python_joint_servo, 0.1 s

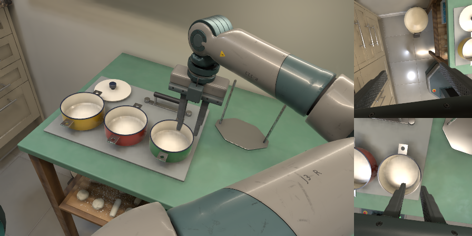R joints 96 51 -92 114 -85 91 -116, 546 -262 124, -1 1 -100, 0 -100 -1, 36. L joints 134 52 -119 90 116 -97 33, 587 403 330, 0 0 -100, 0 -100 0, 128. Torso joints 628. Base. Camera 82 -320 584, 72 14 -68, 31 -94 13
right.servo_j([1.684, 0.886, -1.604, 1.998, -1.478, 1.587, -2.032])
right.gripper.move(0.036)
left.servo_j([2.344, 0.904, -2.080, 1.565, 2.022, -1.701, 0.572])
left.gripper.move(0.128)
torso.move(0.628)
base.move(0.000, 0.000, 0.000)

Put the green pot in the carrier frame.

right.servo_j([1.636, 0.917, -1.622, 1.968, -1.536, 1.552, -2.093])
